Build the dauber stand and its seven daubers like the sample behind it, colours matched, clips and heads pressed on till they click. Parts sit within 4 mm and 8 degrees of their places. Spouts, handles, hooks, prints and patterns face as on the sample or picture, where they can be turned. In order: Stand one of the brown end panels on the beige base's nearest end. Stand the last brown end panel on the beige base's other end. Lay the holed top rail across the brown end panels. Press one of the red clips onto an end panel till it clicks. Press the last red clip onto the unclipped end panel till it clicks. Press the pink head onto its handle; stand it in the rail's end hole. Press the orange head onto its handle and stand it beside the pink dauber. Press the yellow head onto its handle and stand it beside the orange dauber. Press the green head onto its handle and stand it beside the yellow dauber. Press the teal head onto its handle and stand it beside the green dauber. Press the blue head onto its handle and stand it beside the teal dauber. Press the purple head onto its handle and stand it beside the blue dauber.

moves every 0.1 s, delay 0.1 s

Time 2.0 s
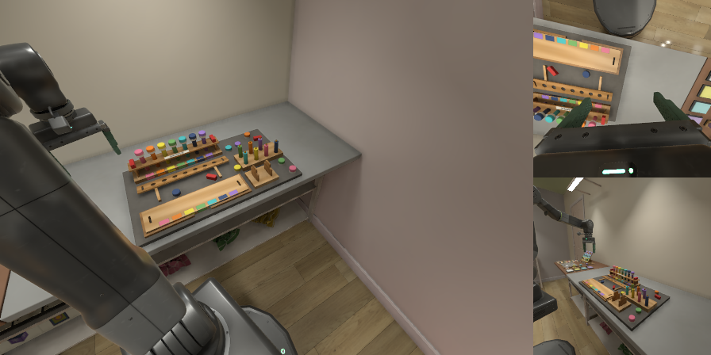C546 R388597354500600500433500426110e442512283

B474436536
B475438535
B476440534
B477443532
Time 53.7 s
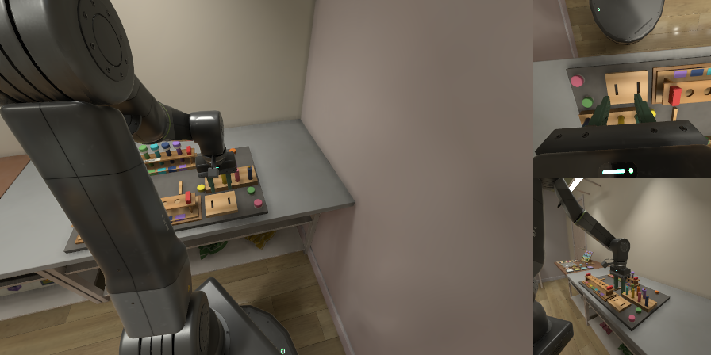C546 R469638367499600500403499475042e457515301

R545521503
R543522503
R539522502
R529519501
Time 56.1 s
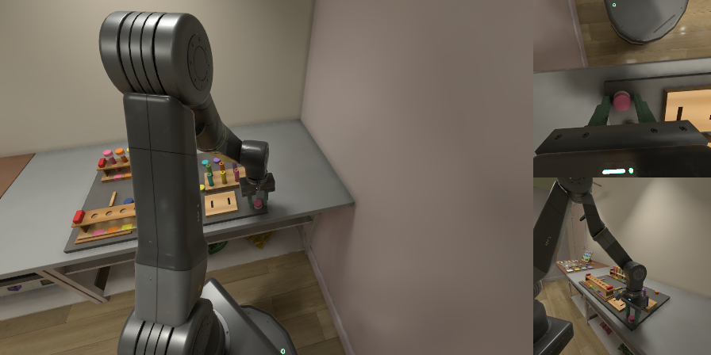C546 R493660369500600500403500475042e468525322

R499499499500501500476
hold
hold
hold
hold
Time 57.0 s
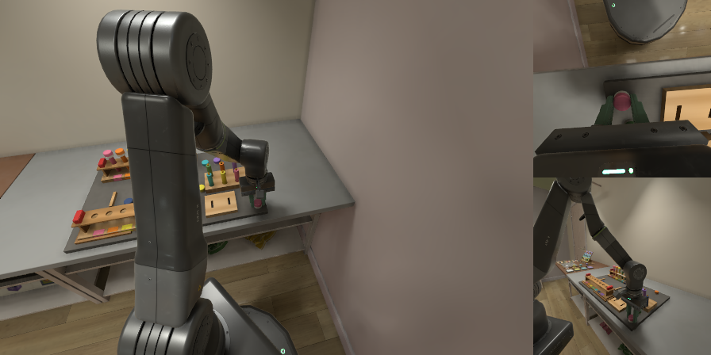C546 R493658369500600500403499476028e468524320

R492468509
R485465518
R479468525
R476473530
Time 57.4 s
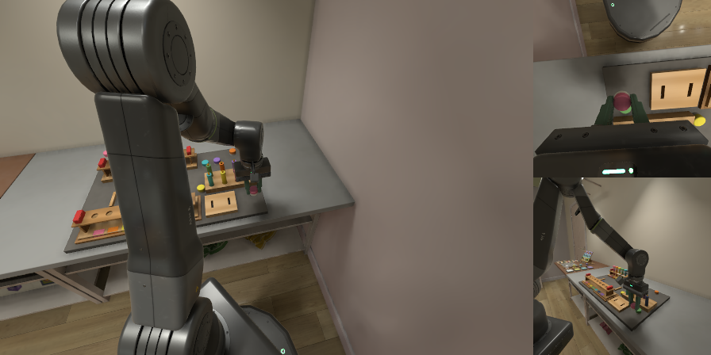C546 R487644376500600500403500476028e464520314

R474478533
R474484533
R475489531
R480494524501500500500
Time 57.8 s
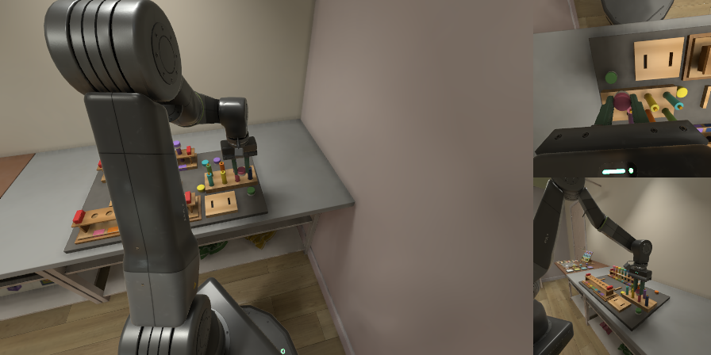C546 R475636391500600499403500476028e459523318

R487500514
R494502507
R498500502
hold
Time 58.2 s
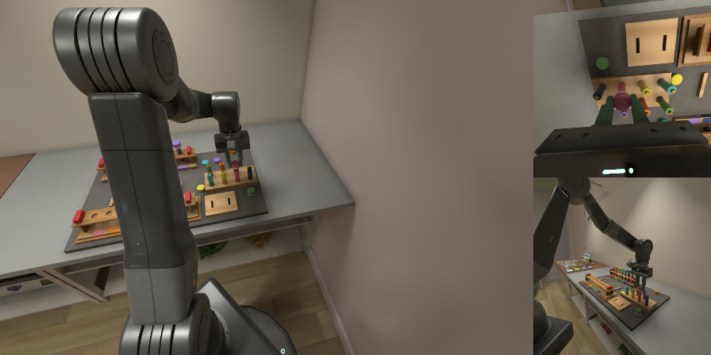C546 R472636395500600500403500476028e458524321

hold
R500500499
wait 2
R501500499
hold
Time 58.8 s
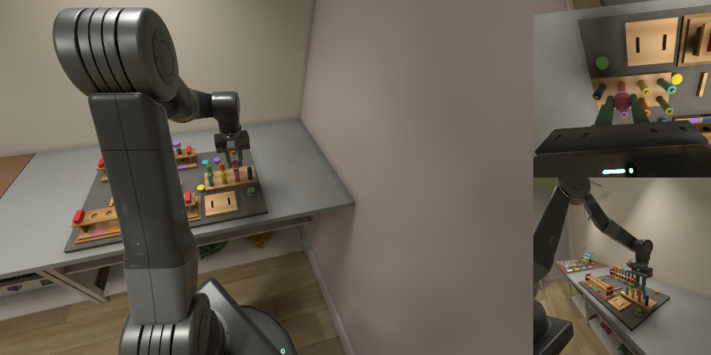C546 R472637395500600500403500476028e458524321

hold
hold
R500501498
R500503498
R500505499
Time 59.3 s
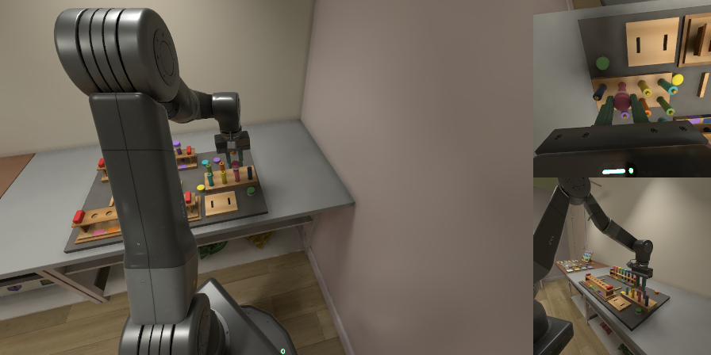C546 R472638395500600500403500476028e458524321

R500506499
R500507499
R500508499
R499511499
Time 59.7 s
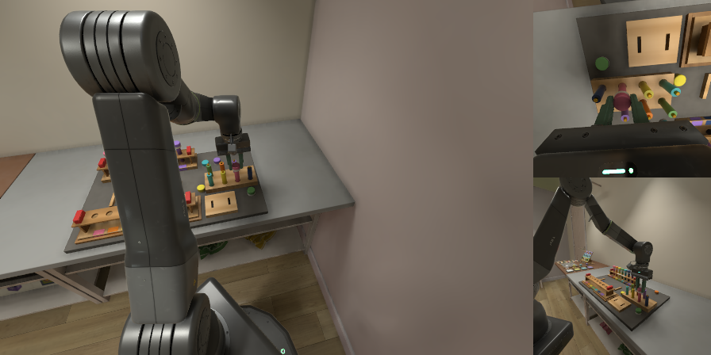C546 R472639396500600500403500476028e458525323

R499515498
R499515498
R500513499
hold
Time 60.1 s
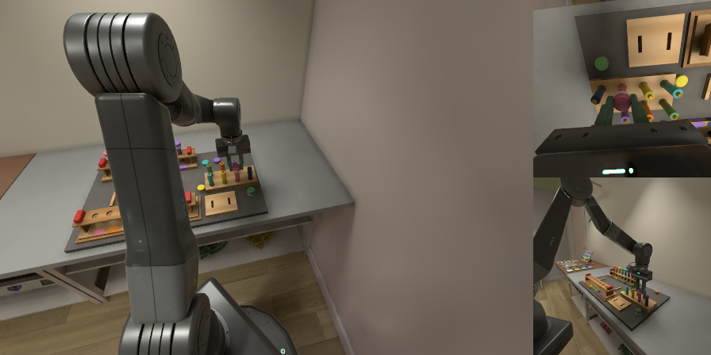C546 R472641396500600501403500476028e458526324

R499512498
hold
hold
R500504498
R500493498
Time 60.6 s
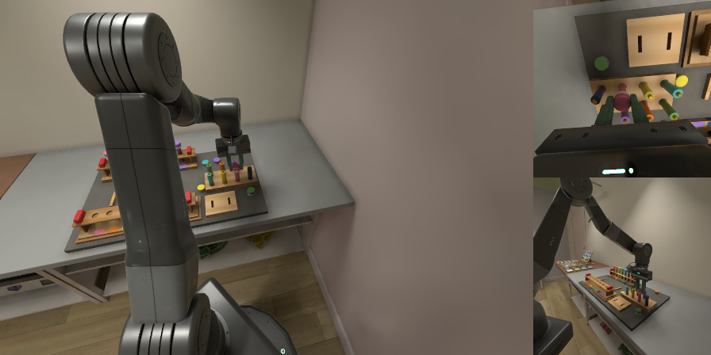C546 R472641396500600501403500476028e458525324

R499474499
R498455498
R491450494
R481453491
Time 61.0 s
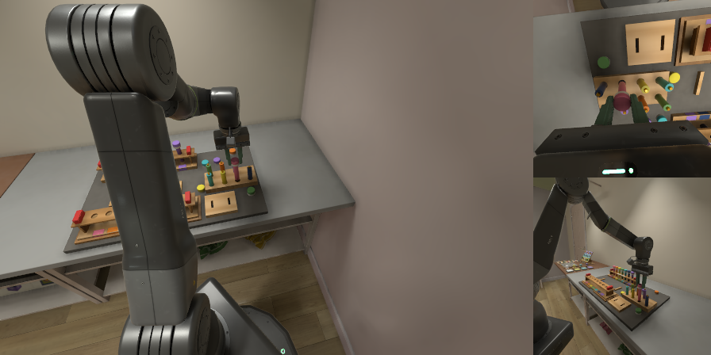C546 R471628395500600500403500476028e457521314

R470462486
R462472482
R457481480
R454486479
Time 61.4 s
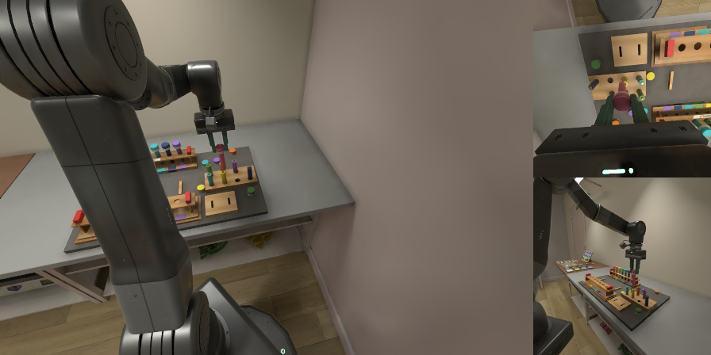C546 R458613389500600500403500476028e453516303

R453491479
R453495478
R453498478
R452499478
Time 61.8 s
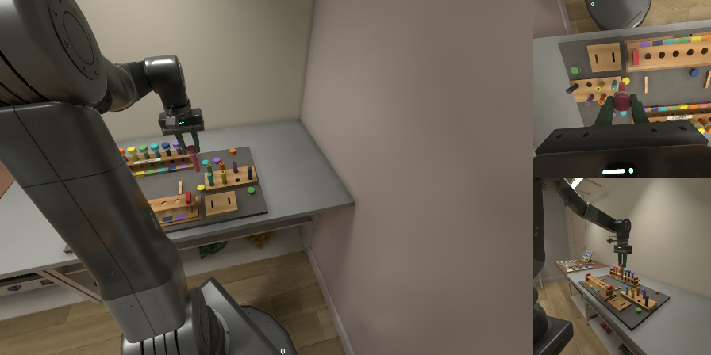C546 R437609379500600500403500476028e449514294

R452501478
R453503479
R453504479
R453505479
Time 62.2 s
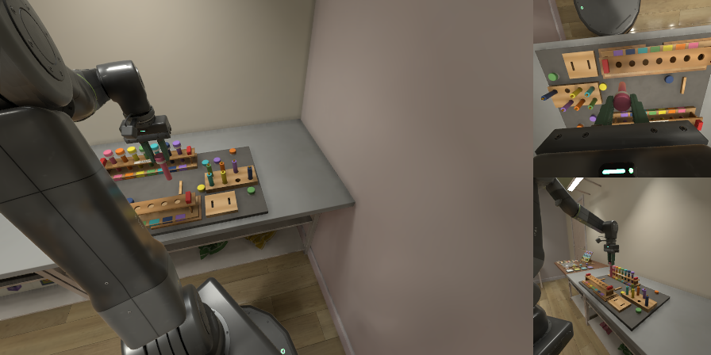C546 R416610370500600500403500476028e444513290

R453507479
R453508479
R454508479
R454509479
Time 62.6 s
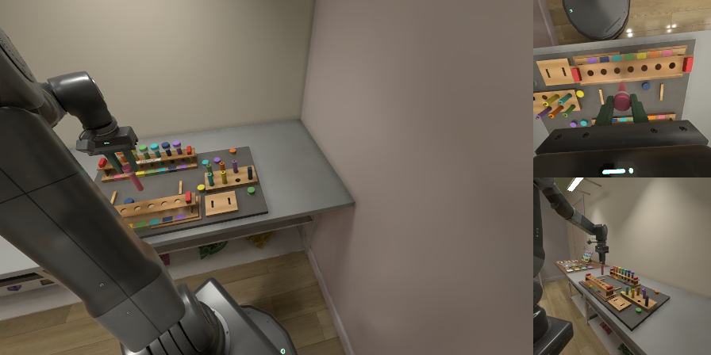C546 R395613361500600500403500476028e437514290

R454510479
R455511479
R458512481
R463512483
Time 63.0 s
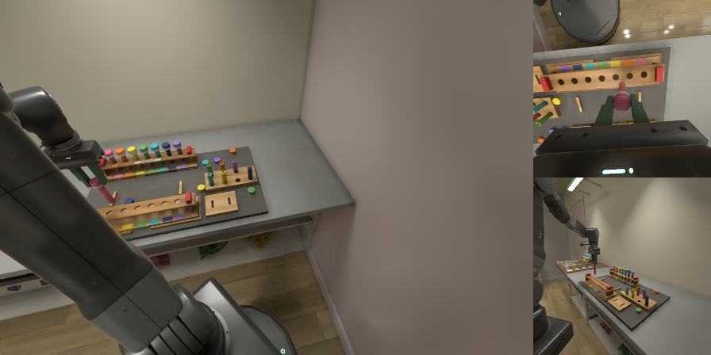C546 R375618352500600500403500476028e428517290

R474510488
R485506493
R494503496
hold
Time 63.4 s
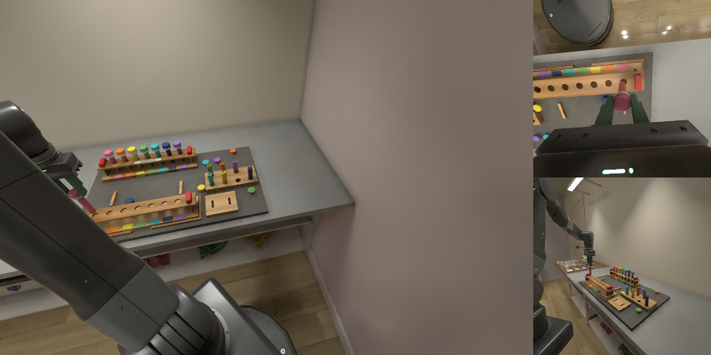C546 R365622347500600500403500476028e423519290

hold
hold
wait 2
R502499500
hold
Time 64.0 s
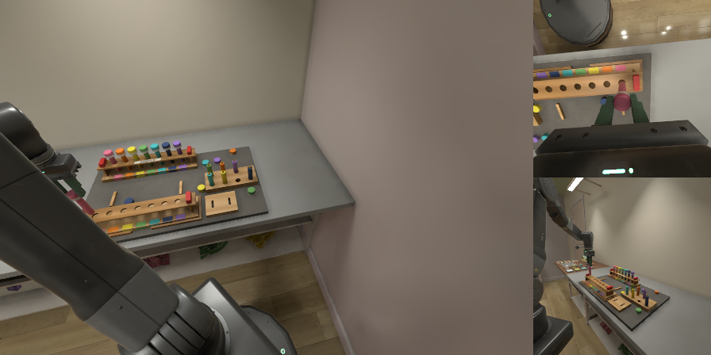C546 R365622347500600500403500476028e423519290

hold
hold
R501504499
R502509499
R501511500
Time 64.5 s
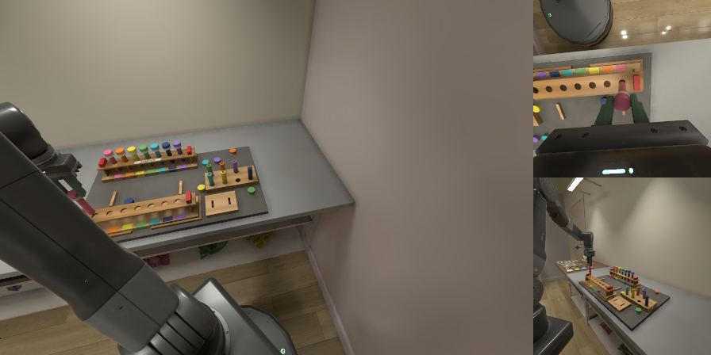C546 R365624347500600500403500476028e422519291

R501510500
R501513499
R501516499
R501517500
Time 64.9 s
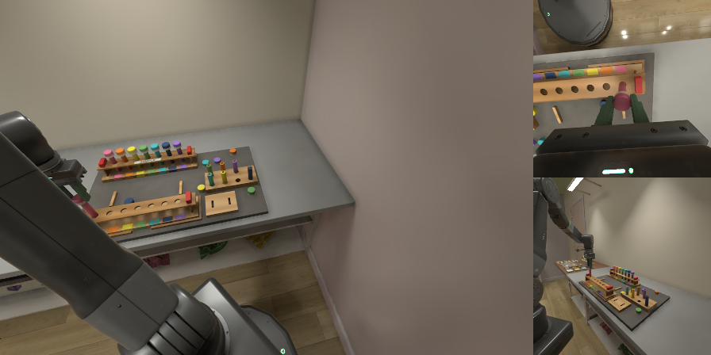C546 R365630347500600500403500476028e419520293

R501516500
R501512499
R501508499
hold
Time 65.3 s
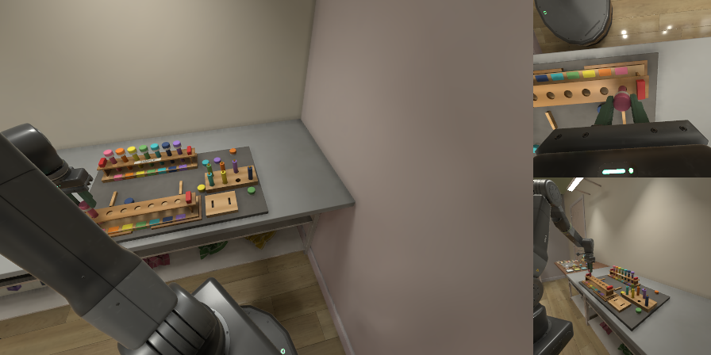C546 R365636347500600500403500476028e417522294

hold
R500500500
hold
R501500499500500500514
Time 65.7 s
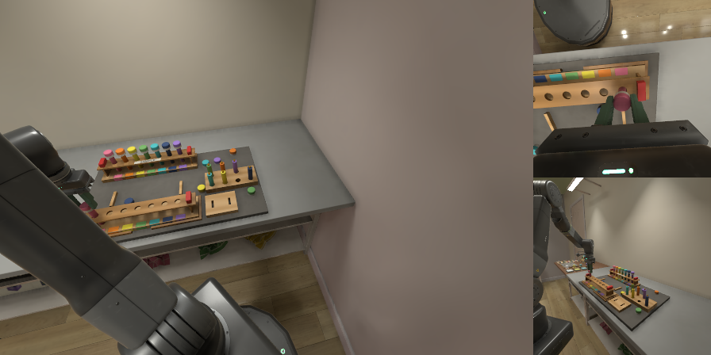C546 R365637347500600500403500476028e417522294

R501500499
hold
hold
R501498500
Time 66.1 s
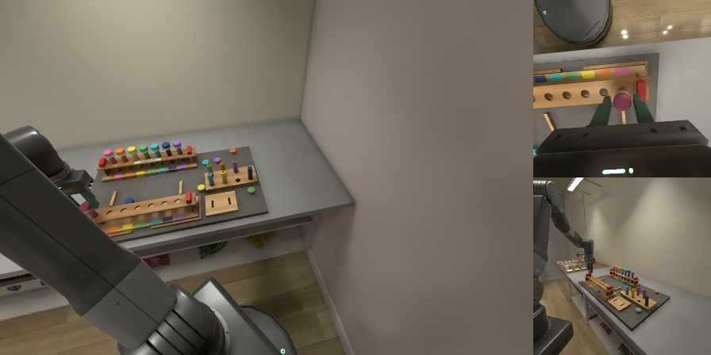C546 R365637347500600500403500476042e417522294

R501490500
R501482500
R502476500
R504476503
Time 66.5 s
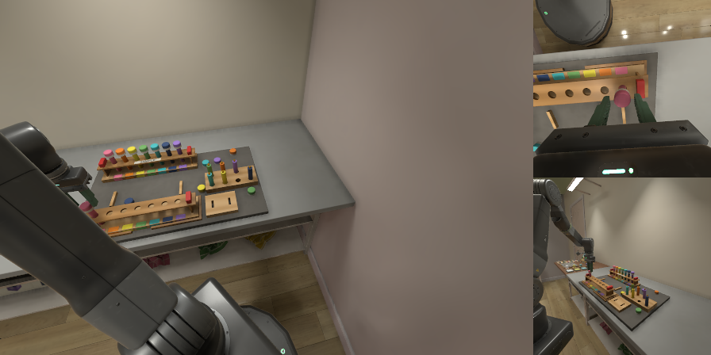C546 R365632347500600500403500476042e420520293

R514483512
R525491523
R533497531
R537501535
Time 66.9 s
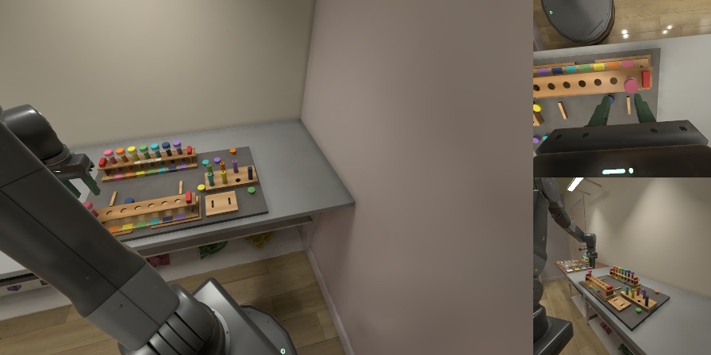C546 R372626355500600500403500476042e425519295

R538505536
R538506535
R538507535
R538507535
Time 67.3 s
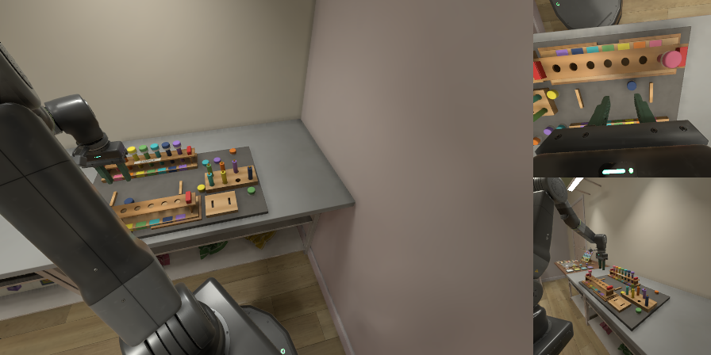C546 R389628371500600500403500476042e428521304

R538508535
R537508535
R537509535
R537509535
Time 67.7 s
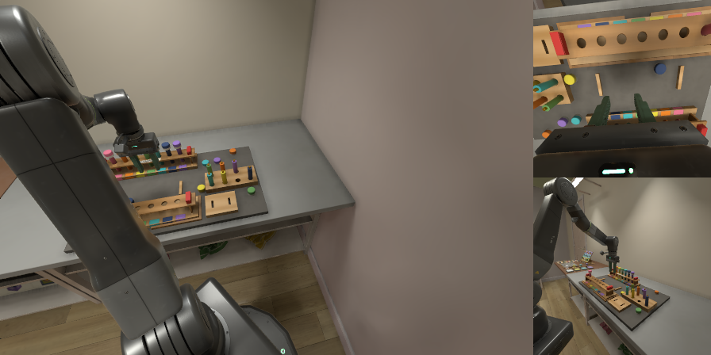C546 R405632387500600499403500476042e432524314

R537510535
R537510535
R537510534
R537510534
